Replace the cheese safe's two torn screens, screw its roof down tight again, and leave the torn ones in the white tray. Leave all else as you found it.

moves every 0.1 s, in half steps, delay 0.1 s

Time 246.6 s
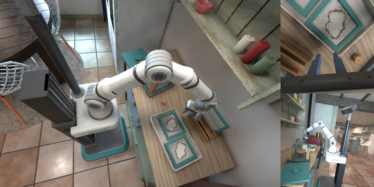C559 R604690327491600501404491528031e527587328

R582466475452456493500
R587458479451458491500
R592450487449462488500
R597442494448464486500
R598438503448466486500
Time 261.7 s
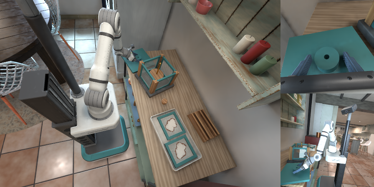C559 R522712470575557534540502408075e471597409

R500500500500500500460
R500500500500500500460
R500500500500500500490
R500500500500500500490
R500500500500500500490
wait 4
R500476500
R500448500
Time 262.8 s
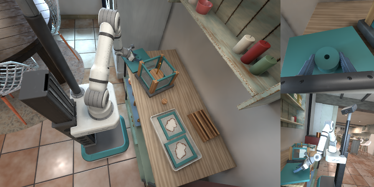C559 R522713470575557534540502408059e471597409

R500418500501502497500
R500402500499502496500
R501394502499502496500
R502392499499502496500
R503392498499502496500
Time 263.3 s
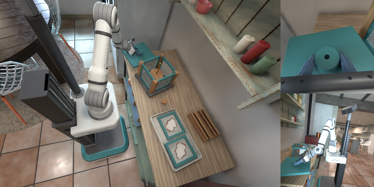C559 R522692470576556532539501408059e469585397

R504392495498502497500
R512396482498502497500
R522404464498500497500
R536422445
R545438430
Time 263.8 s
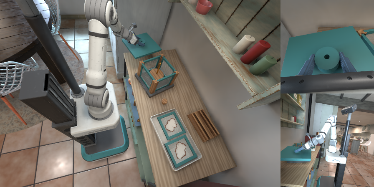C559 R524664466578554531538498407059e467572379

R551450421
R552456418
R552462416502500499500
R554470414
R555480412
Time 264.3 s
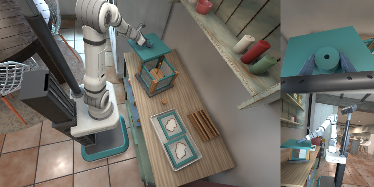C559 R538651445578554531538498408059e468564357

R555488412501500502500
R555492412502498503500
R552492411502500503500
R546498420502502503500
R537506435501502504500
